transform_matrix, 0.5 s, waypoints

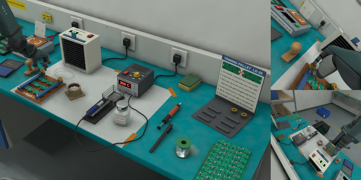R 467 184 49, 0 0 -100, 92 38 0, 10, tips 14 29 124, 15 63 125, 7 45 75. Base. Camera 39 -1150 917, 47 65 -60, 81 -59 0
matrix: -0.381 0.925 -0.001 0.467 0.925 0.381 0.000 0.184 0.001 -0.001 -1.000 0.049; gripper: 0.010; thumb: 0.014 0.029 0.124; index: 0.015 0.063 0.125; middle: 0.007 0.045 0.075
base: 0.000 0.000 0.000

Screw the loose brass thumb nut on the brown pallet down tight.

matrix: -0.380 0.925 -0.001 0.467 0.925 0.380 0.000 0.185 0.000 -0.001 -1.000 0.049; gripper: 0.012; thumb: 0.001 0.029 0.124; index: 0.030 0.063 0.125; middle: 0.007 0.044 0.074
